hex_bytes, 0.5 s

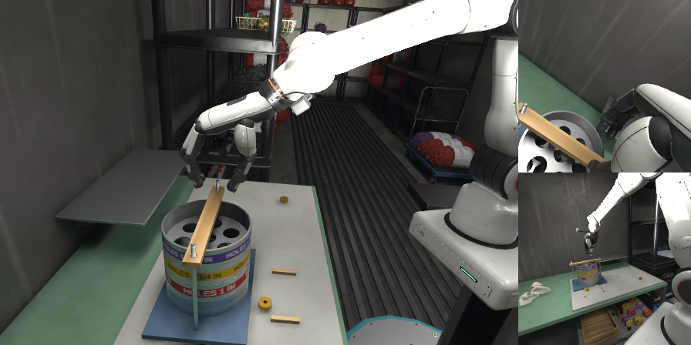R -71 295 579, -14 99 0, -99 -14 3, 46, tips 22 33 177, 33 100 178, 9 100 178, -14 57 93, -30 55 85. Base. Camera 571, 3 43 90, 100 -6 0

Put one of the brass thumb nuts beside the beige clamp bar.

2E05E77B17858127CAA80800800800800800800800800800800800800800800800800800800
